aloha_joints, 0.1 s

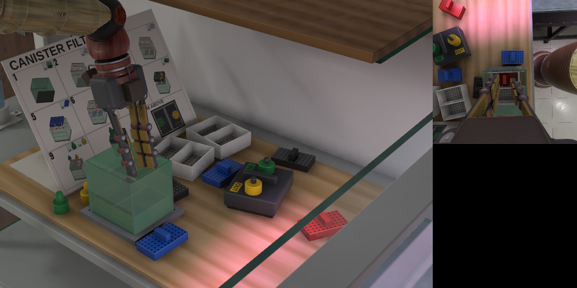R joints -24 3 11 97 -14 71 106, 517 144 997, 6 -23 -97, -97 -23 -1, 27. Torso joints 21. Base. Camera -44 -833 1681, 53 69 -50, 79 -61 0
[-0.414, 0.060, 0.197, 1.687, -0.251, 1.243, 1.845, 0.21, 0.021, 0.000, 0.000, 0.000]

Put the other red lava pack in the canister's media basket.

[-0.377, 0.054, 0.175, 1.654, -0.248, 1.264, 1.827, 0.27, 0.021, 0.000, 0.000, 0.000]
